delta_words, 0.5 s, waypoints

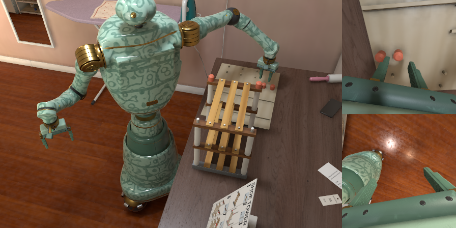R -576 1185 1048, 0 100 0, -92 0 -38, 110. L 521 1226 1554, 0 100 0, -80 0 60, 44. Base. Camera 1305, -2 70 72, 100 3 0

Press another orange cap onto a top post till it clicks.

R right 0 L right 1 down 53 near 2 tipaway 0 B500500500
